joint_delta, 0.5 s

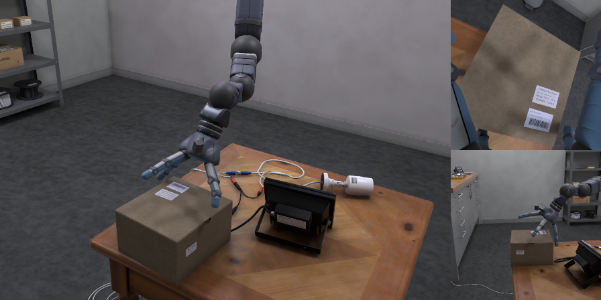R joints -25 20 67 30 -53 109, 518 123 132, 56 -6 -83, -33 -93 -15, 150, tips 0 -112 127, 115 0 129, 0 112 130, -115 0 129. Torso joints 528. Camera 1224 639 678, -78 -45 -44, -52 86 4

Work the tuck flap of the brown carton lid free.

R437583272593623504500t500499499i501500500m500502498r499500500
